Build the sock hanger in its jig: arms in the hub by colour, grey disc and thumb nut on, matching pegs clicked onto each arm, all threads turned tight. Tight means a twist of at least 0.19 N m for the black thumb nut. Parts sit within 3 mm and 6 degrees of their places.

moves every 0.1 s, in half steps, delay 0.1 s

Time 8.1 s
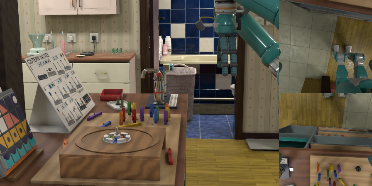C512 R579544667499600500500500400126t500425646i512574647m488574647e598518732 L559551564500600500500500600126t500575645i512426647m488426647e606528518

hold
R502494500e482510497 L502492500
R502478500500500502500e464512492 L502476500e500484500
R502460500e474490491 L502460500500500502500e500468502
R502450500e496464494 L502452500e504458504
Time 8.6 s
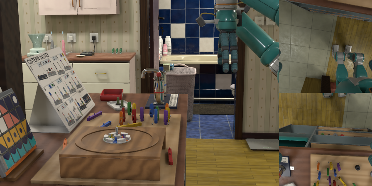C512 R580541667498600499501499400126t500425646i512574647m488574647e594520731 L559547564499600500500500600126t500575645i512426647m488426647e606526518

R502452500e506456496 L502452500e506452506
R500462500e506460498 L500460500e502458504
R496478500e504468502 L496478500e500470498
R494496500500500498500 L494498500500500498500
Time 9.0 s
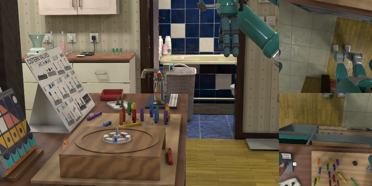C512 R580531667498600499500499400126t500425646i512574647m488574647e595511730 L560538564499600501500500600126t500575645i512426647m488426647e607517519

R496504500 L496506500
hold
hold
hold
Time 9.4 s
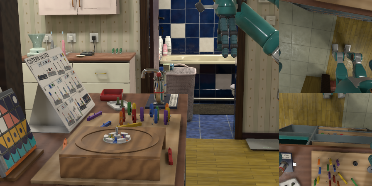C512 R579532667499600499500499400126t500425646i512574647m488574647e594510731 L559539565500600500500500600126t500575645i512426647m488426647e607516518

hold
hold
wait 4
R496502496500504500500t500506500i500494500m500494500 L528500493
R492508492500510500500t500512500i500488500m500488500 L557502485
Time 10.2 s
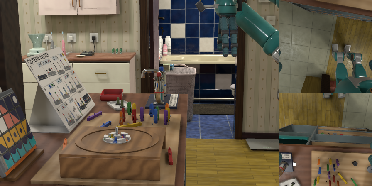C512 R579532667499600499500499400126t500425646i512573647m488573647e594510731 L559538564500600500500500600126t500575645i512426647m488426647e607515518

R489514484500520500500t500511500i500489500m500489500 L587504478
R485518481502528500500t500509499i500490499m500490499 L599506478
R479522477502532500500t500507500i500489500m500489500 L570506487
R477522477500532500500t500506500i500489500m500489500 L526504495
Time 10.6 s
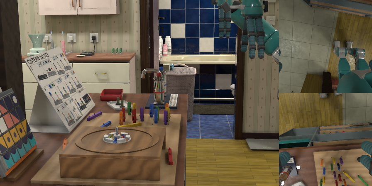C512 R576535663500600500484500401103t500439646i512559647m488559647e593510729 L578539560499600501500499600126t500575645i512426647m488426647e618518511

R483516485498520500500t500506500i500488500m500488500 L502502500
Rt500507500i500489500m500489500
Rt500507500i500489500m500489500
Rt500508500i500488500m500488500
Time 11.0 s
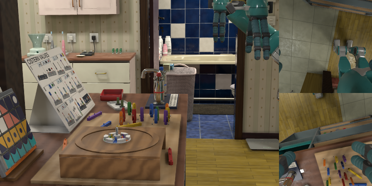C512 R574538660500600500472500404081t500447646i512545647m488545647e591510727 L579540560500600500500500600126t500575645i512426647m488426647e621518509

Rt500509500i500488500m500488500
Rt500509500i500488500m500488500
Rt500509500i500495500m500495500
Rt500510500i500495500m500495500
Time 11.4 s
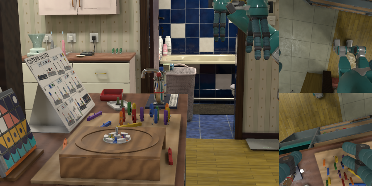C512 R574537660500600499472499404057t500457646i512531647m488531647e592510727 L579540560500600500500500600126t500575645i512426647m488426647e621518509

Rt500512500i500496500m500496500 B501501500
Rt500502499i500497499m500497499 B503505500
Rt500511497i500489497m500489497 B506509499
Rt500503500i500499500m500499500 B510513499
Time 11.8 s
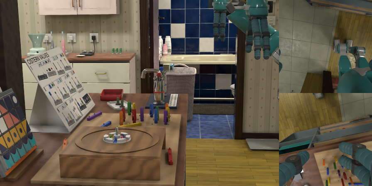C512 R573537660499600499472499404044t500467645i512527646m488527646e591510726 L578539559500600500500500600126t500575645i512426647m488426647e620518509

Rt500512498i500493499m500493499 B513517498
Rt500500501i500504501m500504501 B515520498
Rt500499501 B517524498
B519527498
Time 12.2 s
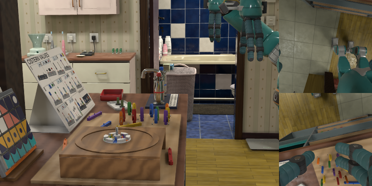C512 R567537652499600499472499404032t500474645i512523646m488523646e586510720 L572540552500600500501500600126t500575645i512426647m488426647e614518502

B522530497
L498500498 B524532497
B525534497
B526535497
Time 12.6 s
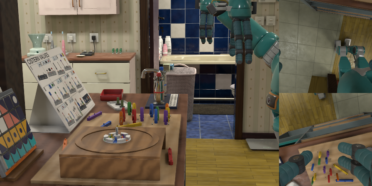C512 R558537640499600499471499404037t500472646i512526646m488526646e578510708 L562540539500600500502500600126t500575645i512426647m488426647e604518490

B527537497
B528538497
B528539497
B528539496
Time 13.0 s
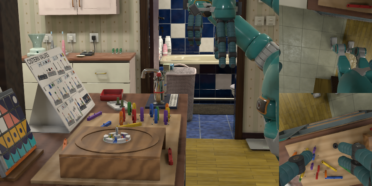C512 R546537625499600499470499405037t500472646i512526646m488526646e567510693 L549540524500600500502500600126t500575645i512426647m488426647e591518475

B528538496
B527537497
R500500502 B527536497
B526535497
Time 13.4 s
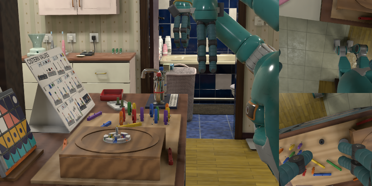C512 R534537610499600499469499405037t500472646i512526646m488526646e555510677 L536540509500600500504500600126t500575645i512426647m488426647e577518459

B524532497
B522530497
B520527497
B518525498
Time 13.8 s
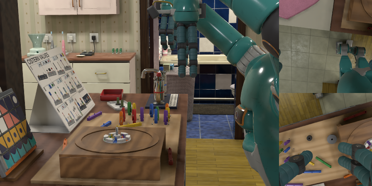C512 R524537597500600500468499405037t500472646i512526646m488526646e545510664 L524540496500600501504499600126t500575645i512426647m488426647e565518445

B515522499
B513518499
B510514498
B507510499
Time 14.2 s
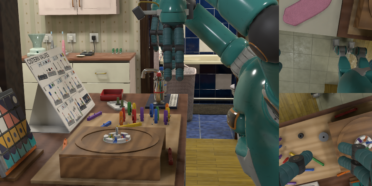C512 R517537589500600500468499405037t500472646i512526646m488526646e538510655 L517540488500600501505499600126t500575645i512426647m488426647e557518436

B504506500
hold
hold
hold
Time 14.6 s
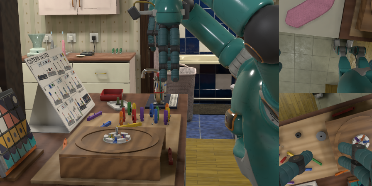C512 R515537587500600500468499405037t500472646i512526646m488526646e536510652 L516540486500600501505499600126t500575645i512426647m488426647e555518434

hold
hold
R489506513500490500500
R477516527500480500500
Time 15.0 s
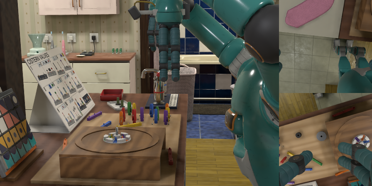C512 R515537587499600500468499405037t500472646i512526646m488526646e536510653 L516540486500600501505499600126t500575645i512426647m488426647e555518434

R464534544498468500500
R454552556498460500500e508532544
R449564562498454500500e514534547
R449566562498452500500
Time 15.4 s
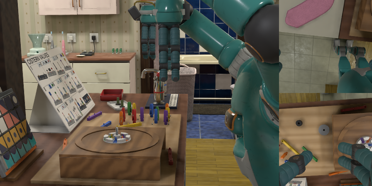C512 R507546597500600498493498400037t500472646i512526646m488526646e536516659 L516540486500600501505499600126t500575645i512426647m488426647e555518434

R449568562500452500500
R449570560500452500500
R449572560500452500500
R449572560498452500500
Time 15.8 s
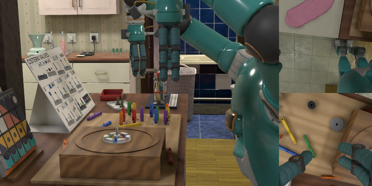C512 R496561610501600498528498404037t500472646i512526646m488526646e537526668 L516540486500600501505499600126t500575645i512426647m488426647e555518434

R449570560498452500500e505538524
R449572560500452500500e505534520
R451574560500452500500e501530514
R451574560498452500500
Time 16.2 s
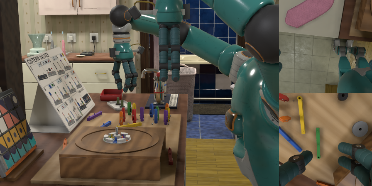C512 R484577624502600497560496420037t500472646i512526646m488526646e538535673 L516540486500600501505499600126t500575645i512426647m488426647e555518434

R451576560498452500500
R450578558500452500500
R450576556500454500500
R454574552500456500500
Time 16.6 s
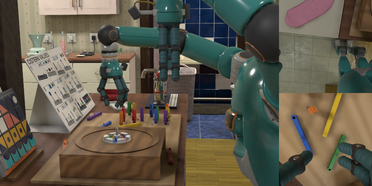C512 R474593636504600497584495446037t500472646i512526646m488526646e537543675 L516540486500600500505500600126t500575645i512426647m488426647e555518434

R466564540500464500500
R477548527500476500500
R491524512500488500500
R498508504
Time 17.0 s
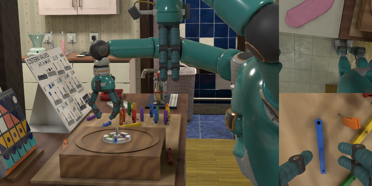C512 R467606644505600498594494466037t500472646i512526646m488526646e534549674 L516540486500600500505500600126t500575645i512426647m488426647e555518434

R500500500
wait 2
R498506498
R496516500
R496522500
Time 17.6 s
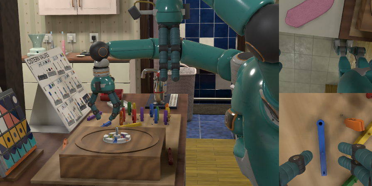C512 R467606644505600498594495466037t500472646i512526646m488526646e533550674 L516540486500600501505500600126t500575645i512426647m488426647e555518434

R496522500
R498520500e498498498
R500518500e500498500
R500510500
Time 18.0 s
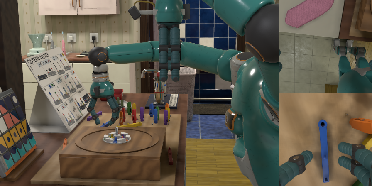C512 R466611644505600498594494466037t500472646i512526646m488526646e533551673 L516540486500600500505500600126t500575645i512426647m488426647e555518434

R500508500
hold
R500504500502500500500
hold
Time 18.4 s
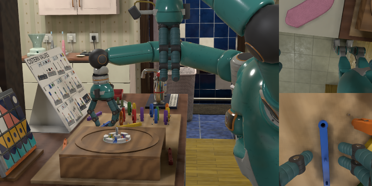C512 R466612644505600498594495466037t500472646i512526646m488526646e533552674 L516539486500600501505499600126t500575645i512426647m488426647e555518434

hold
Rt500504500i500497500m500497500
R500502500t500505500i500496500m500496500
Ri500496500m500496500
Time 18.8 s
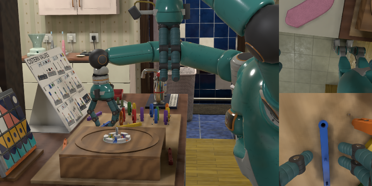C512 R466613644504600499594495466036t500473645i512526646m488526646e533552673 L516540486500600500505500600126t500575645i512426647m488426647e555518434

Rt500505500i500496500m500496500
Rt500505500i500496500m500496500
Rt500506499i500496500m500496500
Rt500506499i500496500m500496500
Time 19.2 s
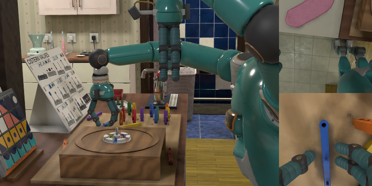C512 R466612644504600499594495466027t500477646i512521646m488521646e533552673 L516540486500600500505500600126t500575645i512426647m488426647e555518434

Rt500506500i500496501m500496501
Ri500496500m500496500
Rt500505500i500495500m500495500
Rt500506500i500495500m500495500
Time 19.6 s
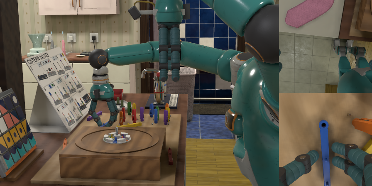C512 R466613644505600499594495466018t500482646i512517647m488517647e533552673 L516540486500600501505500600126t500575645i512426647m488426647e555518434

Rt500506500i500495500m500495500
Rt500506500i500495500m500495500
R502500500t500507499i500495500m500495500
R502496500t500505498i500498499m500498499
